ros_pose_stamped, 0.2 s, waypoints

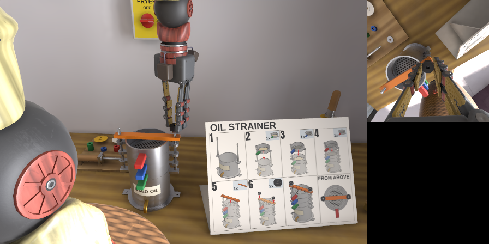R 455 -43 1027, 0 0 -100, -35 -94 0, 27. Camera -84 -196 1301, 87 21 -44, 24 -97 0
pose: {position: {x: 0.4548, y: -0.0427, z: 1.0274}, orientation: {x: 0.984, y: -0.178, z: 0.000, w: 0.002}}
gripper: {position: 0.0268}

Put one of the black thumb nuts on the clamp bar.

pose: {position: {x: 0.4538, y: -0.0426, z: 1.0250}, orientation: {x: 0.984, y: -0.178, z: 0.000, w: 0.002}}
gripper: {position: 0.0000}
